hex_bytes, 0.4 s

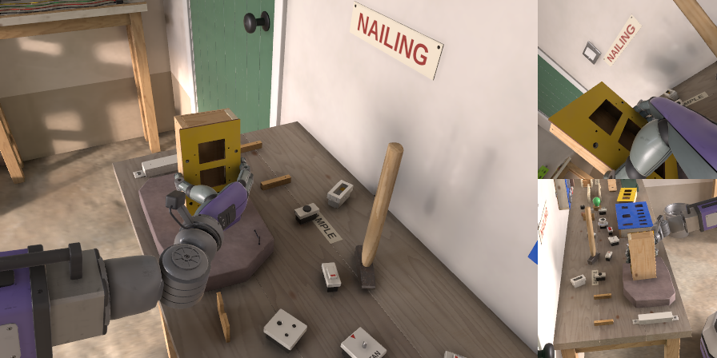R -87 459 603, -44 7 90, 90 1 44, 93, tips 15 -5 122, 21 108 116, 5 102 123, -13 108 117, -28 102 98. Base. Camera 601, 2 62 79, 100 -3 0

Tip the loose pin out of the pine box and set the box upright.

8027FB7F97FF7F57E925D800800800800800800800800800800800800800800800800800800
